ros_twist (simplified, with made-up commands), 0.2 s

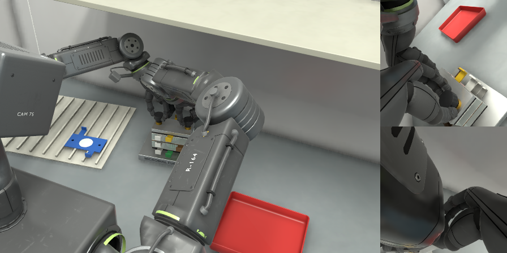R 629 -44 924, 0 0 -100, 85 -52 0, 23, tips 13 21 105, 20 57 105, 5 57 106, -8 34 55, -18 33 50. L 615 39 924, 0 -1 -100, 6 100 -1, 23, tips 12 -21 105, 20 -57 105, 5 -56 106, -8 -34 55, -18 -33 49. Base. Camera -169 -349 1575, 74 27 -62, 38 -92 4

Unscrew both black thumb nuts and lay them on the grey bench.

right_twist: {linear: {x: 0.001, y: 0.005, z: -0.002}, angular: {x: 0.05, y: 0.04, z: 1.58}}
right_gripper: {position: 0.008}
right_thumb: {thumb_x: 0.000, thumb_y: 0.011, thumb_z: -0.008}
right_index: {index_x: -0.004, index_y: 0.000, index_z: -0.004}
right_middle: {middle_x: 0.000, middle_y: 0.002, middle_z: -0.003}
right_ring: {ring_x: 0.000, ring_y: 0.000, ring_z: 0.000}
right_little: {little_x: 0.000, little_y: 0.000, little_z: 0.000}
left_twist: {linear: {x: 0.001, y: 0.004, z: 0.001}, angular: {x: 0.04, y: 0.00, z: 1.61}}
left_gripper: {position: 0.008}
left_thumb: {thumb_x: 0.004, thumb_y: -0.005, thumb_z: -0.003}
left_index: {index_x: -0.004, index_y: -0.006, index_z: 0.001}
left_middle: {middle_x: 0.000, middle_y: 0.002, middle_z: -0.002}
left_ring: {ring_x: 0.000, ring_y: 0.000, ring_z: 0.000}
left_little: {little_x: 0.000, little_y: 0.000, little_z: 0.000}
cmd_vel: {linear: {x: 0.000, y: 0.000}, angular: {z: 0.00}}
